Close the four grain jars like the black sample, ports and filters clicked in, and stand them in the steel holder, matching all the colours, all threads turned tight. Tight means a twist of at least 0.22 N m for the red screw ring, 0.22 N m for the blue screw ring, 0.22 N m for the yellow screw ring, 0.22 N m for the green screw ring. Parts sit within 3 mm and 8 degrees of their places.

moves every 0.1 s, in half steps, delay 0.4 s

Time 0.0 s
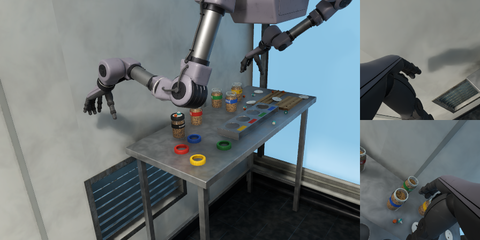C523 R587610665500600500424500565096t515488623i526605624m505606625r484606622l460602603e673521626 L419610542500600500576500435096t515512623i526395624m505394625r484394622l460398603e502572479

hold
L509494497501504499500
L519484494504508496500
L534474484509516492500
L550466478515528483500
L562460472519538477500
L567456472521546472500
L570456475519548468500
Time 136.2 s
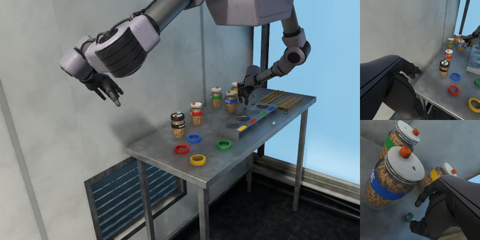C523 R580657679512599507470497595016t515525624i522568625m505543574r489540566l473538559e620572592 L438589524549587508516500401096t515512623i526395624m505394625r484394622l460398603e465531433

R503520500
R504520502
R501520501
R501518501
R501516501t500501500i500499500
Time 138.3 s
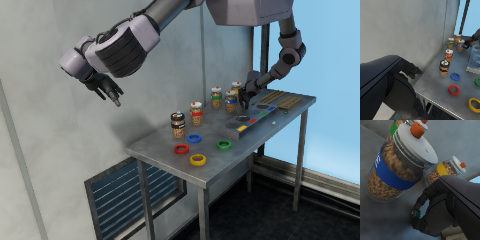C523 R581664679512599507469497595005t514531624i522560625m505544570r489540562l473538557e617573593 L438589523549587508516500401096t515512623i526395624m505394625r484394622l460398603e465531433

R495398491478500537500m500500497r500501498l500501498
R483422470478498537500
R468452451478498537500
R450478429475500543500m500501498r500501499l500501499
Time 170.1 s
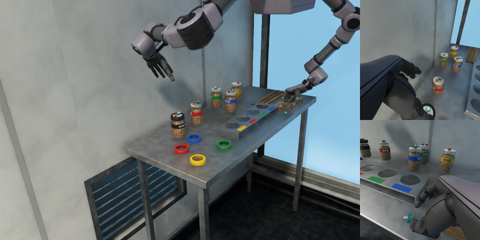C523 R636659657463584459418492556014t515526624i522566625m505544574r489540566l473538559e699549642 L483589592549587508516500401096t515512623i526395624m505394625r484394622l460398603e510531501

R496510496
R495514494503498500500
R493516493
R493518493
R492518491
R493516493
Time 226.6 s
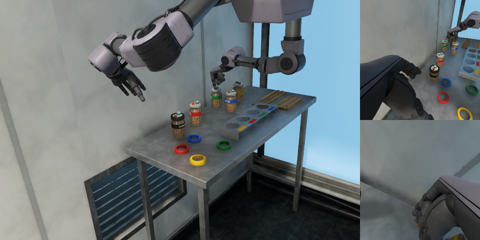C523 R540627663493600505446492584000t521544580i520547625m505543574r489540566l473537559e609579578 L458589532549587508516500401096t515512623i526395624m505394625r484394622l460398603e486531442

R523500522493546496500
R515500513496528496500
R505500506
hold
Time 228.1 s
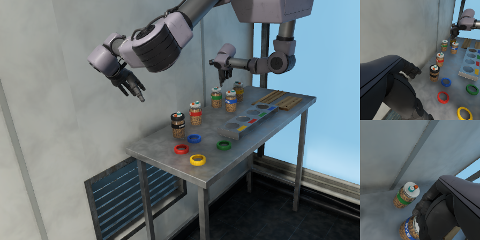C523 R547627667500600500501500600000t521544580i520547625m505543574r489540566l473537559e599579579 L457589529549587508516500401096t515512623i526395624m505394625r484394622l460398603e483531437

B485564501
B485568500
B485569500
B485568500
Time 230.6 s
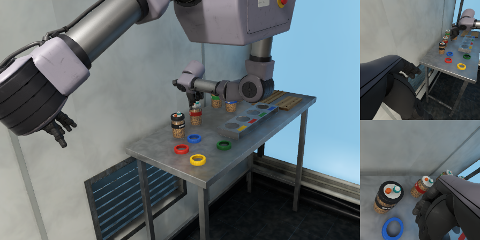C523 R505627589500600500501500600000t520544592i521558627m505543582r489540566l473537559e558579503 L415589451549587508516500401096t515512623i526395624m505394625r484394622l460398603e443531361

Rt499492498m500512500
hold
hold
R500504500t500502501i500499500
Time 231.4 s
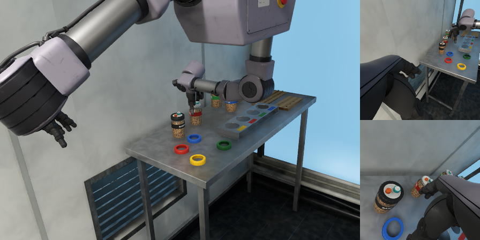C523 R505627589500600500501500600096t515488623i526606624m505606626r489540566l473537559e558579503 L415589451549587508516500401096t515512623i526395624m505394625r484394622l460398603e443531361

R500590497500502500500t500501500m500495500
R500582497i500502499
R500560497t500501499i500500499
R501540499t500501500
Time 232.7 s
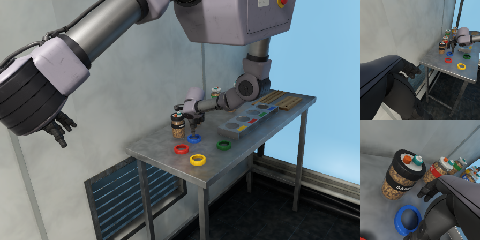C523 R505655589500600500501500600080t515499624i525594625m505595625r489540566l473537560e556579507 L415589451549587508516500401096t515512623i526395624m505394625r484394622l460398603e443531361

R501524501
R501528499
R499528499t500503500i500498500m500498500
R500526500t500506500i500495500m500495500
R500520500
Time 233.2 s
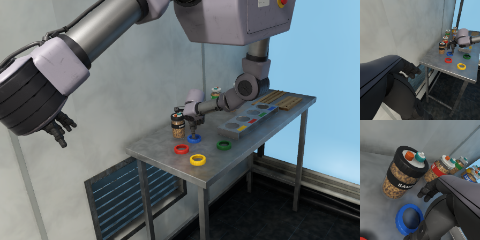C523 R505658589500600500502500600080t515499624i525594625m505595625r489540566l473537560e556579509 L415589451549587508516500401096t515512623i526395624m505394625r484394622l460398603e443531361

R500512500t500506500i500495500m500495500
Rt500505500i500495500m500495500
Rt500505500i499495500m500495500
Rt500505500i500495500m500495500
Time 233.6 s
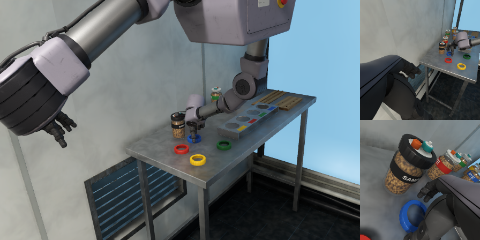C523 R505664589500600500501500600073t515503624i525591625m505592625r489540566l473537560e554579511 L415589451549587508516500401096t515512623i526395624m505394625r484394622l460398603e443531361

Rt499500500i500495500m500495500
Rt500505500i500498500m500498500
Rt501517499i500493500m500494499r500500498l500500498
Rt502529496i499489499m500490498r500500497l500500497
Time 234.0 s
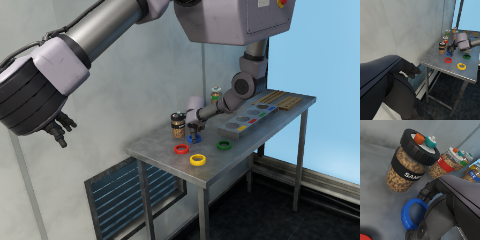C523 R505665589500600500501500600063t515508624i524585625m505586625r489540566l473537560e554579511 L415589451549587508516500401096t515512623i526395624m505394625r484394622l460398603e443531361

Rt502531495i499486499m500487497
Rt502530494i499484498m500484496r500500497l500500497
R500496500i499483498r500500497
R500482500m500484497l500500498
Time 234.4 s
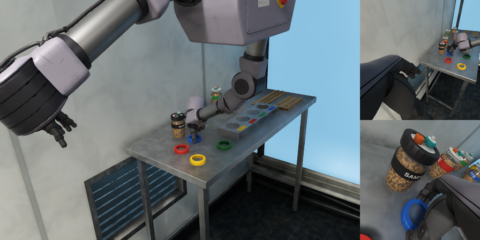C523 R505665589500600500501500600059t515510624i524584625m505585625r489540565l473537559e554579511 L415589451549587508516500401096t515512623i526395624m505394625r484394622l460398603e443531361

R500462500m500485497r500500497l500500498
R500434500
R500412500500498500500r500501497l500501498
R500406500501484501500
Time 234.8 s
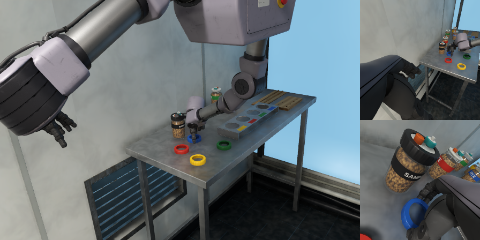C523 R505664589500600500502500600058t515511624i524584625m505584625r489541561l473537556e554579510 L415589451549587508516500401096t515512623i526395624m505394625r484394622l460398603e443531361

R500416500500468500500
R503436500501452499500r500501498l500501498
R500450503500440500500
R501462501500434500500
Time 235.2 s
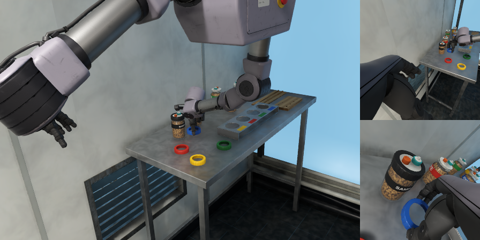C523 R505649589500600500500500600058t515511624i524584625m505584625r488541558l473538553e559579505 L415589451549587508516500401096t515512623i526395624m505394625r484394622l460398603e443531361

R501464501500432500500
R500466500500432500500t503530494r500501500l500501499
R500468500500432500500
R500468503500430500500
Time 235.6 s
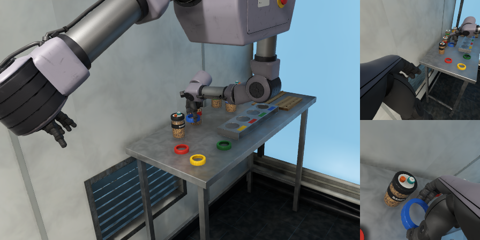C523 R505636589500600500464500593058t515511624i524584625m505584625r488542556l472539551e568579505 L415589451549587508516500401096t515512623i526395624m505394625r484394622l460398603e443531361

R501468501500432500500
R500466503499432501500
R500468503497434500500
R498466507497432500500
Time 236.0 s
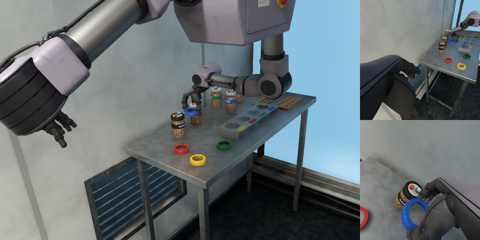C523 R505629589500600501424499565058t515511624i524584625m505584625r488543556l472540550e579578514 L415589451549587508516500401096t515512623i526395624m505394625r484394622l460398603e443531361

R497470508499432501500
R495488513499438501500
R494508514499442499500
R494522511499450499500
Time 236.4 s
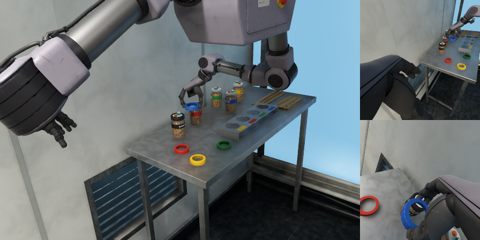C523 R505622589500600500402499520058t515511624i524584625m505584625r488543556l472540550e585573530 L415589451549587508516500401096t515512623i526395624m505394625r484394622l460398603e443531361

R497526506500456500500
R500520503500470500500
R499510501500486500500
hold
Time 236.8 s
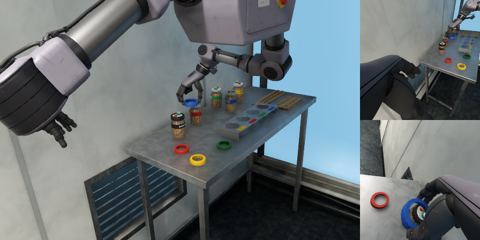C523 R504621591499600500403499476058t515511624i524584625m505584625r488543556l472540550e580570541 L415589451549587508516500401096t515512623i526395624m505394625r484394622l460398603e443531361

hold
R501500501t504530494
hold
hold
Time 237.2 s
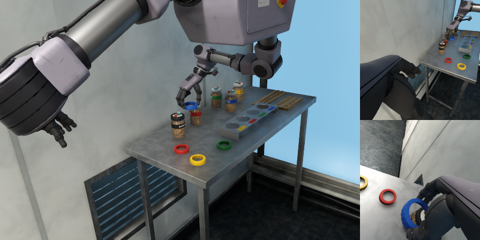C523 R503624592499600500409499458058t515511624i524584625m505584625r488543556l472540550e576570543 L415589451549587508516500401096t515512623i526395624m505394625r484394622l460398603e443531361

hold
B500497500
B501491500
B502481500
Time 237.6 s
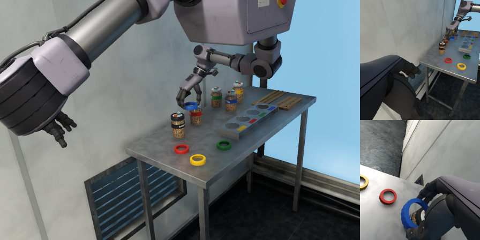C523 R503624592499600500409499459058t516511624i524584625m505584625r488543556l472540550e576570543 L415589451549587508516500401096t515512623i526395624m505394625r484394622l460398603e443531361

B503470500
B504460500
B505452500
B506446499
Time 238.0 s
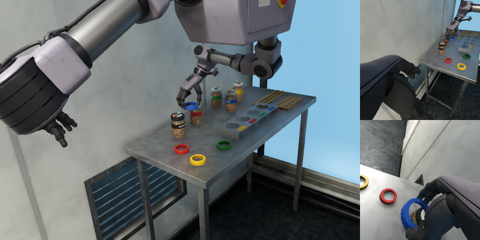C523 R505624593499600500409499459058t516511624i524584625m505584625r488543556l472540550e578570546 L417589453549587508516500401096t515512623i526395624m505394625r484394622l460398603e445531364

B506438499
B507435500
B507432500
B507430500
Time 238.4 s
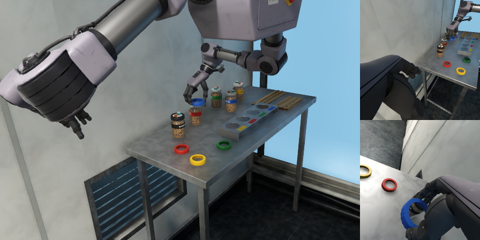C523 R515624607499600500409499459058t516511624i524584625m505584625r488543556l472540550e589570562 L426589467549587508516500401096t515512623i526395624m505394625r484394622l460398603e456531380

B507431499
Rt501530494 B507433500
B507436500
B506441500
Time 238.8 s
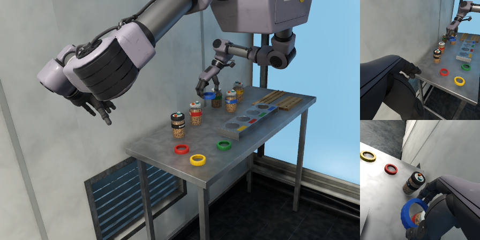C523 R531624631499600500409499459058t516511624i524584625m505584625r488543556l472540550e606570585 L443589491549587508516500401096t515512623i526395624m505394625r484394622l460398603e472531403

B505447499
B505454499
B504461500
B503471500
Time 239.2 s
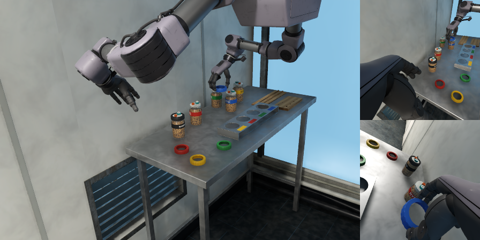C523 R548624655499600500409499459058t515511624i524584625m505584625r488543556l472540550e621570608 L459589514549587508516500401096t515512623i526395624m505394625r484394622l460398603e488531426

B502481500
B501491500
hold
hold
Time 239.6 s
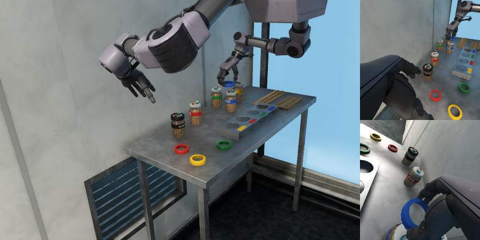C523 R559624670499600500409499459058t515511624i524584625m505584625r488543556l472540550e631570622 L470589530549587508516500401096t515512623i526395624m505394625r484394622l460398603e498531440

hold
hold
Rt504530494
hold
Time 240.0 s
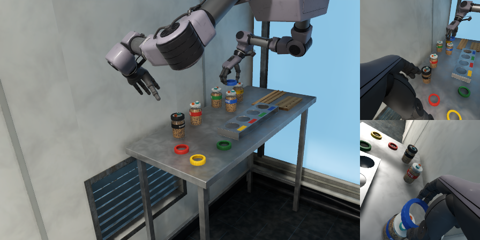C523 R561624673499600500409499459058t515511624i524584625m505584625r488543556l472540550e633570624 L472589533549587507516500401096t515512623i526395624m505394625r484394622l460398603e499531442

hold
R501512501
R501524504
R501532504
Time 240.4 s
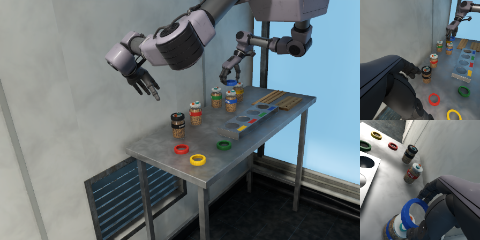C523 R561624673499600500409499459058t516511624i524584625m505584625r488543556l472540550e633570623 L472589533549587508516500401096t515512623i526395624m505394625r484394622l460398603e499531442

R500532503
R501524501501500499500
R500510500
hold
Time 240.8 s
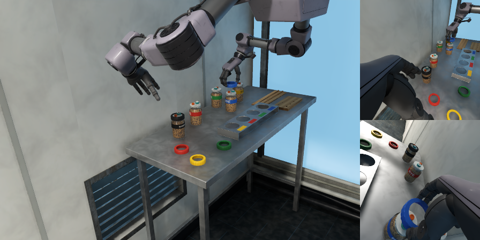C523 R561628673499600500409499459058t516511624i524584625m505584625r488543556l472540550e631570623 L472589533549587508516500401096t515512623i526395624m505394625r484394622l460398603e499531442

hold
R500502500
R499506499502500493500
R496510498503500486500t501530494
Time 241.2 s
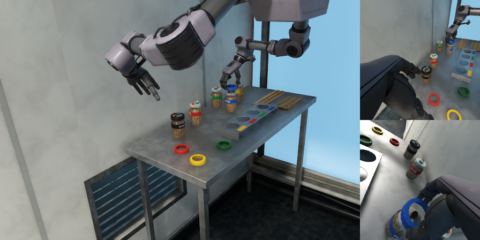C523 R561631674500600500409500459058t516511624i524584625m505584625r488543556l472540550e630571623 L472589533549587508516500401096t515512623i526395624m505394625r484394622l460398603e499531442

R492510500505500485500
R492510500505500485500
R493512498506500483500
R494512497506500483500
R496512498505500487500
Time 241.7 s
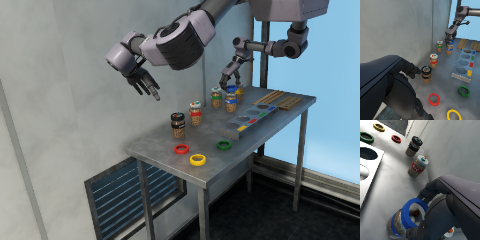C523 R560633674507600502409508459058t515511624i524584625m505584625r488543556l472540550e625572621 L472589533549587508516500401096t515512623i526395624m505394625r484394622l460398603e499531442

R499510499502500493500
R504508502502500496500
R507504504
R508504506497500508500
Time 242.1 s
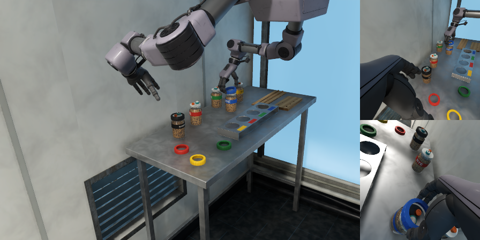C523 R560636673518598506410519460058t515511624i524584625m505584625r488543556l472540550e618573619 L472589533549587508516500401096t515512623i526395624m505394625r484394622l460398603e499531442

R508506503491500520500t504530494
R508508503488500525500
R508510503489500527500
R504508502492500518500
